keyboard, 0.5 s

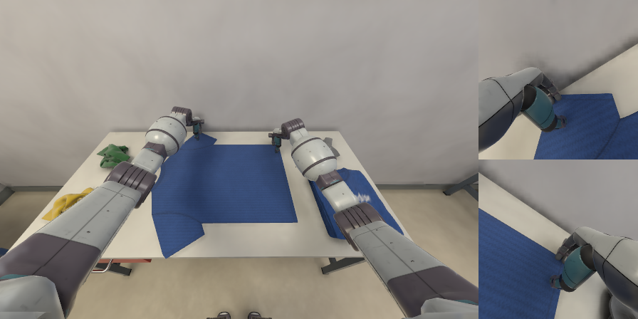R 224 676 713, 0 100 0, -1 0 100, 42, tips 21 27 153, 30 89 155, 6 90 154. L -270 673 825, 0 100 1, 1 1 -100, 42, tips 22 -27 153, 30 -89 155, 6 -90 155. Base. Head 0 48. Camera 1497, 0 74 67, 100 0 0

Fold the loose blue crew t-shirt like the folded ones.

R> f1 i1 L> f3 s1 i1
